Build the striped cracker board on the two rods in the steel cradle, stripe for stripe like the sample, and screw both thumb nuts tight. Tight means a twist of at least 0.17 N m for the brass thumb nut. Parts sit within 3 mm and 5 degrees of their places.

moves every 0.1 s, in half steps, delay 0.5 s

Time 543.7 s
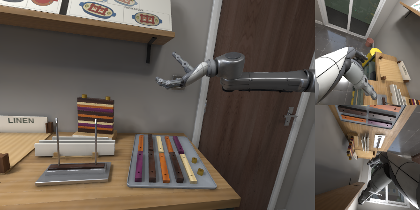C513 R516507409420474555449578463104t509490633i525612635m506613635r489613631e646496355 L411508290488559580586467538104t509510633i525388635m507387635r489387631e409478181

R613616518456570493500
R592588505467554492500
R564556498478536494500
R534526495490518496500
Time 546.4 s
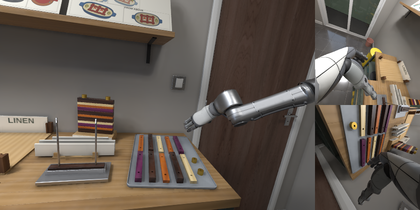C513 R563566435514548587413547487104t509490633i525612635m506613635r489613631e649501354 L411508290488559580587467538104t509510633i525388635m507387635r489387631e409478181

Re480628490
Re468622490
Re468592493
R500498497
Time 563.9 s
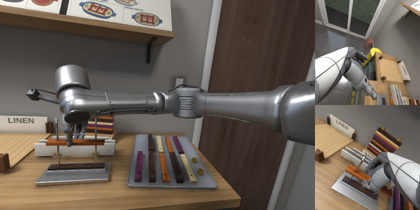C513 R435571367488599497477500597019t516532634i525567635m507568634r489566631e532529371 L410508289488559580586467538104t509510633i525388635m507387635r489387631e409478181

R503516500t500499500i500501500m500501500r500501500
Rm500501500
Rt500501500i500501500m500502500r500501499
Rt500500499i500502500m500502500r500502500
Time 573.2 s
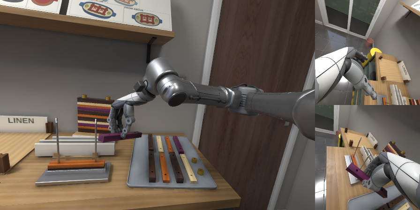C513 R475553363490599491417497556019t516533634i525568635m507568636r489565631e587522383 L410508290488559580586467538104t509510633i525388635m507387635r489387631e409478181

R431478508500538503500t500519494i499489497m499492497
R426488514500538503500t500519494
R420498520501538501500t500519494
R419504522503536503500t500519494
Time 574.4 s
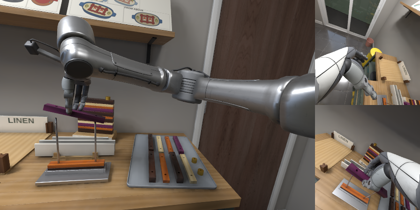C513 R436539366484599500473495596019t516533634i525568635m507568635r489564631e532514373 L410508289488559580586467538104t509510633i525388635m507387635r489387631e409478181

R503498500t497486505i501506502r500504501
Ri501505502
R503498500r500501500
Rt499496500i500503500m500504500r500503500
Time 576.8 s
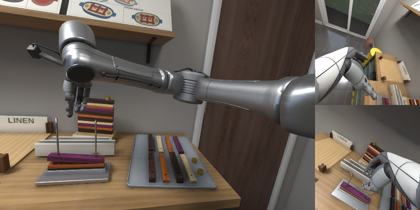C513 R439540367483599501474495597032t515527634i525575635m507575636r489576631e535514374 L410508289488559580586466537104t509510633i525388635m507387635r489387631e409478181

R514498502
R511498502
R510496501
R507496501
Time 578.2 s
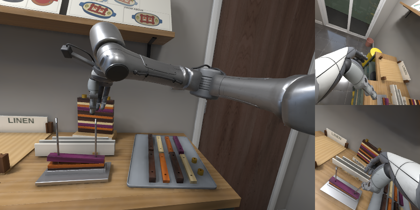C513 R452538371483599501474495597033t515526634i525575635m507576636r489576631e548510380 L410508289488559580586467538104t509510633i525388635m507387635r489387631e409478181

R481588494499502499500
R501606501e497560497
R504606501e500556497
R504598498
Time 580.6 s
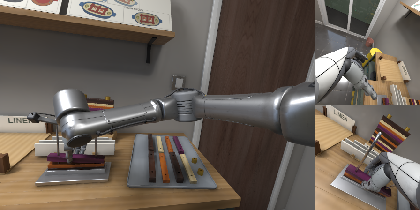C513 R435581367488599497481500598020t515531634i525568635m507568635r489567632e531528371 L410508289488559580586467538104t509510633i525388635m507387635r489387631e409478181

Rt502524492
Rt502522493i499489497m499494498
R503502500501502499500t502522493i499490497
R503504500501502496500t502521493r500495498
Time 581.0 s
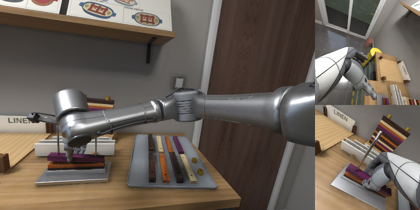C513 R435581367488599497481500598019t516533634i524568635m507568635r489568632e531528371 L410508289488559580586467538104t509510633i525388635m507387635r489387631e409478181

R503506500503500494500t502521493i499491497m500495498
R501508501501500493500t501520494
R501510501t501520494i499492498e487494494
R501512501500500494500t501520494e490498494
R501514501501500493500t501521494e487504491
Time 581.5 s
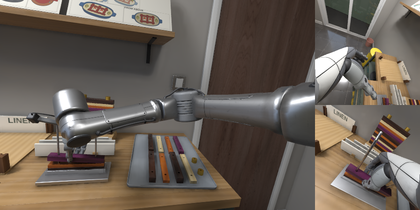C513 R435581366490599498481500598019t516533634i524567635m506568635r489568632e531528370 L410508289488559580586467538104t509510633i525388635m507387635r489387631e409478181

R503516500501500493500t501516495i500494498m500497499r500497499e488502492
Rt500505499i500498499m500499500r500499500e490506494
Rt500499500i500501500m500501500r500501500
R504510501
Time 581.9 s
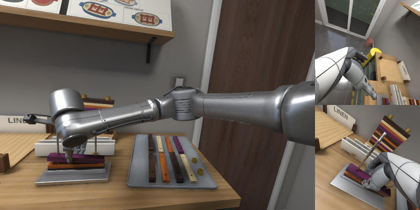C513 R435582366493600499481500598019t516532634i524567635m506568635r489567631e529527370 L410508289488559580586467537104t509510633i525388635m507387635r489387631e409478181

Ri500501500m500501500r500501500
Rt500500499i500501500m500501500r500502500
Rt500498500i500503500m500503500r500504500
R503498500t499496500i500504500m500504500r500504500
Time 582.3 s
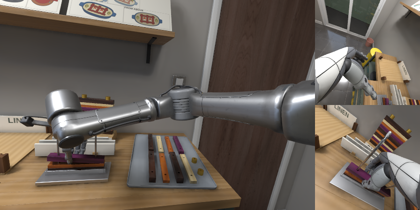C513 R435583366496600499481500598021t515531634i525568635m507568635r489568631e528527369 L410508289488559580586467538104t509510633i525388635m507387635r489387631e409478181

Ri500503500
Rt500498500m500502500r500503500
hold
Ri500501501
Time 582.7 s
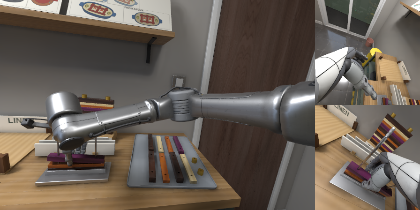C513 R435584367496600499481500598023t515530634i524569635m507569635r489569631e528528369 L410508289488559580586467538104t509510633i525388635m507387635r489387631e409478181

hold
Rm500501500
Rt500501500
R503494500
R503470500
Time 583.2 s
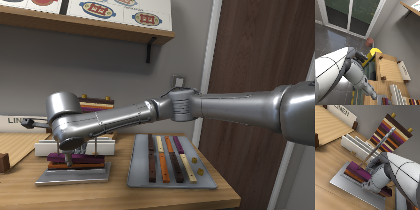C513 R435584367496600499481500598031t515527634i524574636m507574635r489575631e528528369 L410508289488559580586467538104t509510633i525388635m507387635r489387631e409478181

R503442500
R503412500e493450505
R503396500e492442503
R503386500e493438502
R503388500e490440499
R503388500e493436496
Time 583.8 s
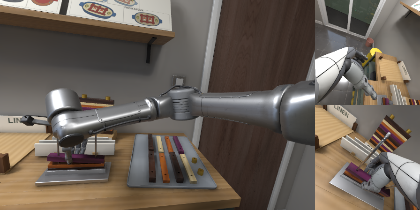C513 R435578367496600499481500598030t515527634i524574636m507574635r489575631e528525369 L410508289488559580586467538104t509510633i525388635m507387635r489387631e409478181

R506392505500498500500m500499501r500499500e497430497
R527416527500488500500e534440517
R548446551497478500500m500499500
R567476576497470500500
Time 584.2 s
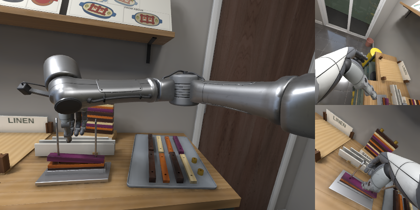C513 R435556366496600499481500598030t515528634i524574636m507574635r489575631e527512370 L410508289488559580586467537104t509510633i525388635m507387635r489387631e409478181

R574492585499466501500
R577502585497464503500
R576504584497462503500e614508532
R577508579497462503500e613504523
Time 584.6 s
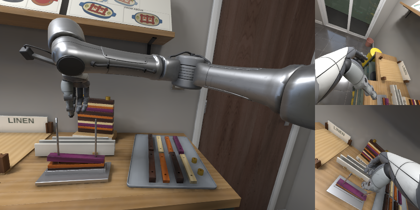C513 R439539371496600499473500596030t515527634i524574636m507573636r489574631e534501374 L410508289488559580586466537104t509510633i525388635m507387635r489387631e409478181

R578516578497462503500
R579528573497462503500
R580538569499462501500
R581548562499464501500
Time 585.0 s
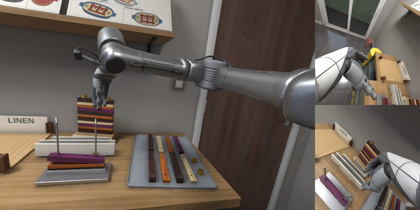C513 R454539389496600496449501586030t515527634i524574636m507573635r489574631e558502382 L410508290488559580586467537104t509510633i525388635m507387635r489387631e409478180

R578554556497464503500
R577560552496464502500
R578562551496464502500
R576562549499464501500e545508492
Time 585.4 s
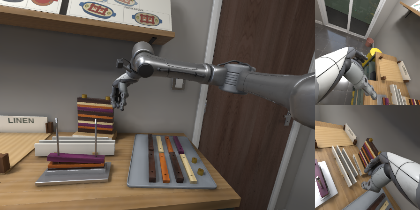C513 R470544404497600494427502569030t515527634i524574636m507573635r489574631e580504384 L410508289488559580586467537104t509510633i525388635m507387635r489387631e409478180

R576562549499464501500
R576562549499468501500
R575562548499470501500
R576564547499470501500
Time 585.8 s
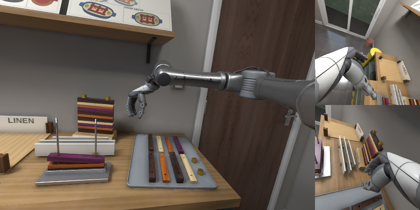C513 R486557416497600491412502547030t515527634i524574636m507573635r489574631e595508383 L411508289488559580587467537104t509510633i525388635m507387635r489387631e409478181

R573562541499470501500
R563554529499466501500
R545544513499464501500
R525536496500472500500
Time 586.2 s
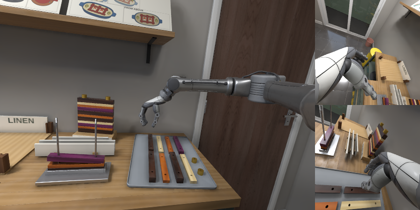C513 R502570426498599489403501525030t515527634i524574636m507573635r489574631e602511381 L411508290488559580586467537104t509510633i525388635m507387635r489387631e409479181

R510530485500484500500
R503518484
R502510489500496497500
R501504493
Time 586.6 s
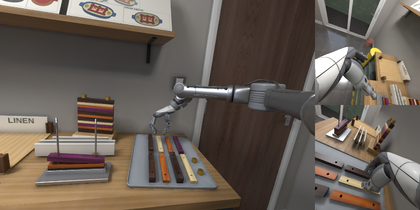C513 R514581433499599488400500505030t515527634i524574636m507573635r489574631e603516381 L411508290488559580587467538104t509510633i525388635m507387635r489387631e409479181

R500502497500498500500
R500500497
R501500496
hold
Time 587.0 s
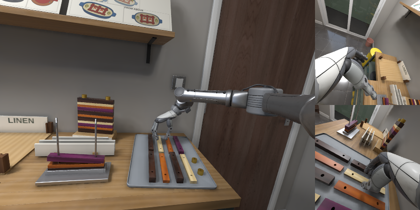C513 R516587431500599488400499494030t515527634i524574636m507573635r489574631e602521381 L411508290488559580586467538104t509510633i525388635m507387635r489387631e409479181

hold
hold
hold
hold
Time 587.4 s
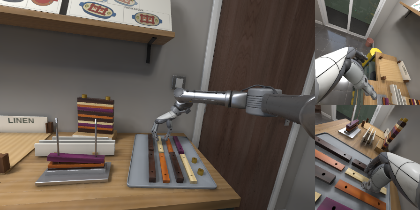C513 R516588431501599487400500493030t515527634i524574636m507573635r489574631e602521381 L411508290488559580586467538104t509510633i525388635m507387635r489387631e409479181

R498496496
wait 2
R500498497
hold
R500500497
R500508497
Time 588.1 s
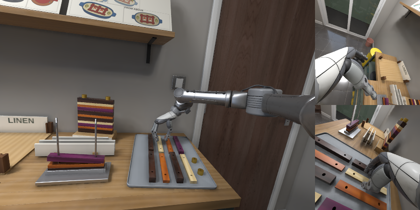C513 R516588430501599487400500493030t515527634i524574636m507573635r489574631e602521381 L411508290488559580586467538104t509510633i525388635m507387635r489387631e409479181

R500518497
R500524497
R500522497e490508499
R491512498
R481502497
R481500494
R490498496
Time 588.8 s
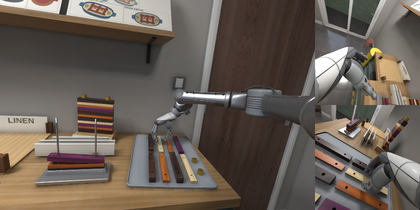C513 R516590430501599487400500493030t515527634i524574636m507573635r489574631e601523381 L411508290488559580586467538104t509510633i525388635m507387635r489387631e409479181

R504498498
R517498499
R515500498
R507502498
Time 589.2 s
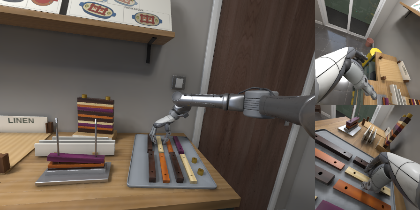C513 R513593430501599487400500493029t515528634i524574636m507573635r489574631e599524382 L411508290488559580587467538104t509510633i525388635m507387635r489387631e409478181

R500508497
R500512497
hold
hold
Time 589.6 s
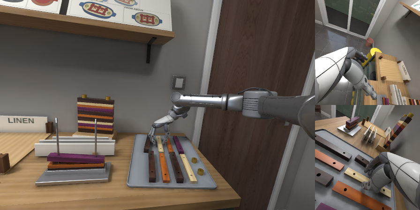C513 R514593430501599488400500493030t515527634i524574636m507573635r489574631e599524381 L410508290488559580586467538104t509510633i525388635m507387635r489387631e409478181

R501498499t500502500i500497500m500499501r500498500
Rt501505500i500493499m500496500r500495500
Rt501505500
Rt501505500i500495500m500495500r500495500
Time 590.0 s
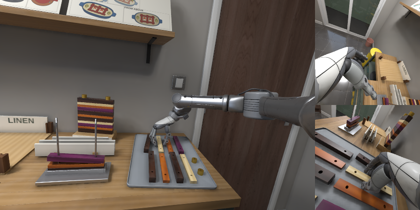C513 R515595430501599487400500493030t515527634i524574636m507573635r489574631e600525381 L410508290488559580586467538104t509510633i525388635m507387635r489387631e409478181

Rt500505499i500498500m500499500r500495500
Rt502517495i499491497m500497499
Rt503528489i498485494m499494497r500496499
Rt502526491i498486495r500495498
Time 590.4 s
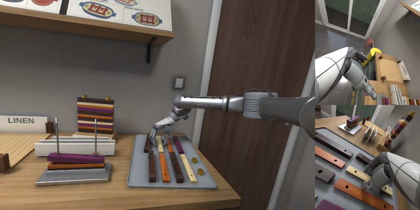C513 R515595430501599488400500493023t515530634i525569635m507571635r489571631e599525381 L411508290488559580586467538104t509510633i525388635m507387635r489387631e409478181

Rt502525491i498485495m500493498
Rt502524492i499485495m500494498
Rt502523492i499486495r500496499
R500492497t502522493i499487496m500495499r500497499
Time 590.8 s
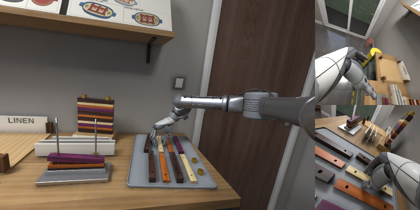C513 R515595430501599488400500493020t515532634i525568636m507569635r489568632e599525381 L411508290488559580586467538104t509510633i525388635m507387635r489387631e409478181

R500466497t501521493i499488496
R498438496500504500500t501520493m500496498
R489436488501518501500t501519494i499489496m500496498
R479448476501532501500t501518495i498489497
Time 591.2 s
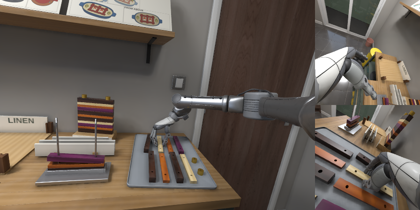C513 R515595430501599488400500493019t516533634i525568635m506568635r489567631e599525381 L411508290488559580586467538104t509510633i525388635m507387635r489387631e409478181

R457448459499536501500t501518495e518460498
R436438446499534501500t501519494e504456501
R426434439500530503500t501519494
R424432435500530503500t501518495
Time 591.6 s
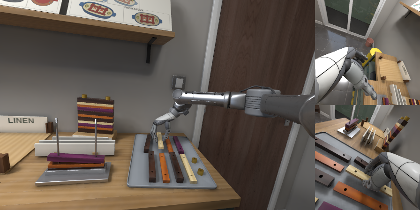C513 R514586430500599488400500498019t516533634i525568635m507568635r489568632e603520381 L411508290488559580586467538104t509510633i525388635m507387635r489387631e409478181

R424432435500534503500t501517495i499490497
R427434435500538503500t501517495m500497499
R426436436500540503500t501516495r500497499
R426436436500540503500t500516495
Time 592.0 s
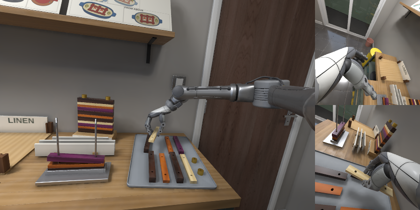C513 R502575420496599488403499522019t516533634i524568636m507568635r489568631e605511381 L411508290488559580586467538104t509510633i525388635m507387635r489387631e409479181

R426434436500540503500t500516495
R426434436500540503500t500516495
R424436435499540501500t500516495
R424438435499538501500t500516495
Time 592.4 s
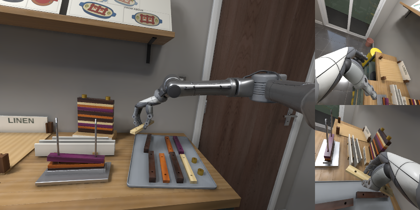C513 R488563409493599490410498544019t516532634i525568636m507568635r489568631e602508381 L411508290488559580586467538104t509510633i525388635m507387635r489387631e409478181

R423444434500538503500t500517495e384486498
R421452432501538501500t500517495e375480490
R421464432500540500500t500517495
R421476432500540500500t500517495
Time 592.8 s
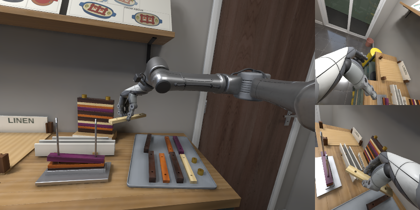C513 R470548394488599493429496570019t516532634i525568636m507568635r489568631e584508384 L410508290488559580586467538104t509510633i525388635m507387635r489387631e409478181

R420488431501540501500t500517495
R421498432501538501500t500517495
R440512447500528500500t500517495e404502460
R467522468500516500500t500517495
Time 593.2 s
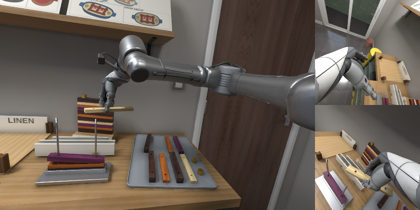C513 R453538381485599496451496587019t516532634i525568636m507568635r489568631e560505383 L410508289488559580586467538104t509510633i525388635m507387635r489387631e409478181

R488520487t500517495
R497512495500504500500t500517495
R500504497t500517495
R500502497t500517495
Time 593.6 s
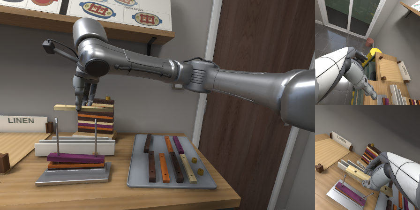C513 R437538368483599501475495597019t516532634i525568636m507568635r489568631e536504375 L410508289488559580586467538104t509510633i525388635m507387635r489387631e409478181

Rt500517495
Rt500517495
Rt500516495
Rt500516495
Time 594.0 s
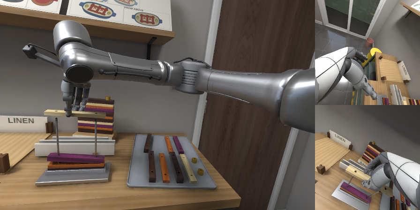C513 R435541366484599501479495598019t516532634i525568636m507568635r489568631e532506373 L410508289488559580586467538104t509510633i525388635m507387635r489387631e409478181

Rt500517495
Rt500517495
Rt500517495
Rt500517495
R504498501t500517495
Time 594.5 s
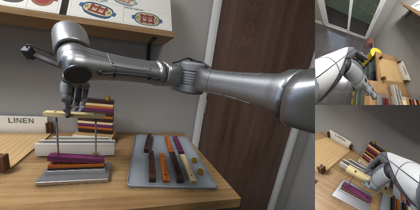C513 R435541366484599501479495598019t516532634i525568636m507568635r489568631e532506373 L410508289488559580586467538104t509510633i525388635m507387635r489387631e409478181

R507498501t500517495
Rt500516495
Rt499516495
Rt499516495
Rt499517495
R503502500t499517495
R501506501499502501500t499517495
R501508501t499517495
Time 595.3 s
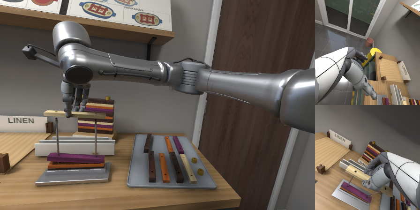C513 R435541366484599501479495598019t516532634i525568636m507568635r489568631e532506373 L410508289488559580586467538104t509510633i525388635m507387635r489387631e409478181

R503508500t499517495
R504510498t499517495
R503510500t499516495
R504508501t499516495
R506508500501502501500t499516495
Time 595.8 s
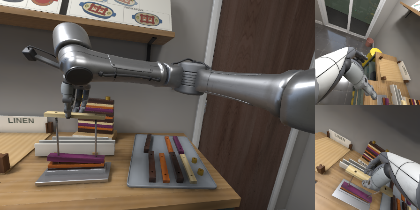C513 R435542366483599501480496598019t516532634i525568636m507568635r489568631e532507373 L410508289488559580586467538104t509510633i525388635m507387635r489387631e409478181

R506508500t499517495
R503508500500502500500t499517495
R503508500t499517495
R504510498500496500500t499517495
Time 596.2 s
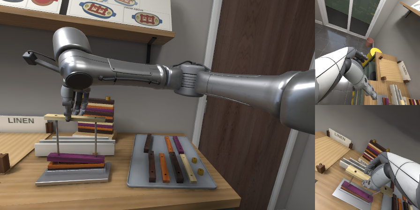C513 R435545366483599501480496598019t516532634i525568636m507568635r489568631e532508373 L410508289488559580586467538104t509510633i525388635m507387635r489387631e409478181

R504510498t499516495
R503508500t499516495
R503506500t499516495
Rt499517495
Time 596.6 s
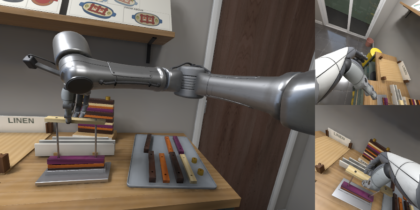C513 R435547366483599501481495598019t516532634i525568636m507568635r489568632e532510373 L410508289488559580586467538104t509510633i525388635m507387635r489387631e409478181

Rt499517495r500496499
Rt499517495
Rt499516495
R501506501497500497500t499516495
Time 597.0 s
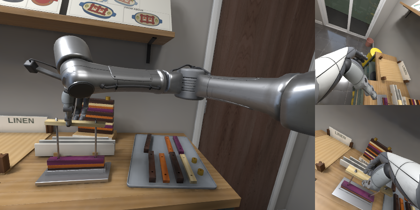C513 R435549366483599501479495598019t516532634i525568636m507568635r489568631e532511373 L410508289488559580586467538104t509510633i525388635m507387635r489387631e409478181

R500524503494502492500t499516495
R499548504494502489500t499517495e484516491
R500568500t499517495e490528494
R503578500t499517495
R506582500t498517495
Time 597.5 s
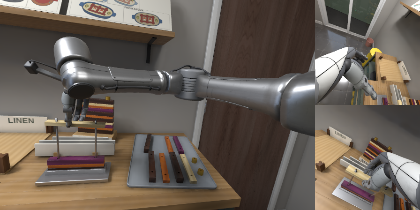C513 R435549366483599501479495598019t516532634i525568636m507568635r489567632e533511373 L410508289488559580586467538104t509510633i525388635m507387635r489387631e409478181

R504576501t498517495
R503570500t498517495
R503556500t499508498i500495499m500499500r500498499e500530494
R503534500t500501500i500500501m500499500r500499500
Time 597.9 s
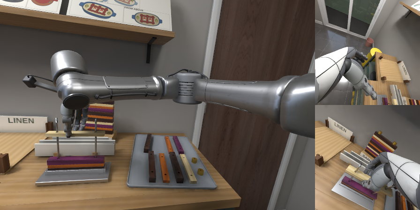C513 R435563367489599498480500598019t516532634i525568636m507568635r489567632e531517372 L410508289488559580586467538104t509510633i525388635m507387635r489387631e409479181

R503516500t500499500i500501500m500501500r500501500
hold
Rt500500499i500501499m500502499r500502500
Rt500499500i500501500m500502500
